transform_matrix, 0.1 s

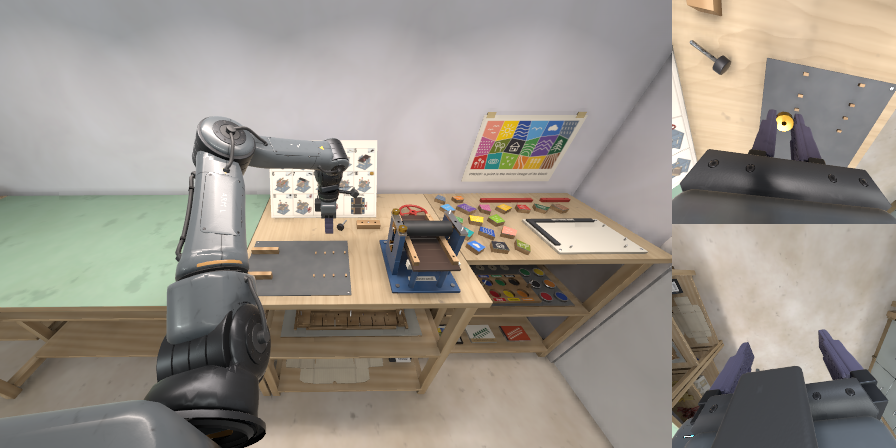R 420 -330 260, 0 0 -100, 0 -100 0, 94. L 227 743 100, 0 1 -100, -11 -99 -1, 23. Base. Head 83 36. Camera 171 87 603, 10 80 -59, 99 -12 0
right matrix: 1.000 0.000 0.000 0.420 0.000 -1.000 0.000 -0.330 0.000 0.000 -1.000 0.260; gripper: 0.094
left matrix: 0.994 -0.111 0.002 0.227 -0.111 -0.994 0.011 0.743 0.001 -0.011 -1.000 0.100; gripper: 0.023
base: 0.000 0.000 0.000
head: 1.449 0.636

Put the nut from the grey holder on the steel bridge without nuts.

right matrix: 1.000 0.000 0.001 0.420 0.000 -1.000 0.000 -0.330 0.001 0.000 -1.000 0.260
left matrix: 0.994 -0.111 0.000 0.227 -0.111 -0.994 0.006 0.728 -0.001 -0.005 -1.000 0.152; gripper: 0.000
head: 1.448 0.637
